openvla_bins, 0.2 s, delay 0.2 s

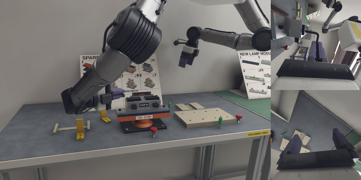R 290 -151 1162, -19 90 40, 58 -23 78, 94. L -59 10 765, 84 -15 52, 0 -96 -28, 5. Base. Camera 392, 0 -96 -28

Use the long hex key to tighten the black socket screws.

128 128 128 128 128 128 255 154 118 143 144 143 160 0 128 128 128
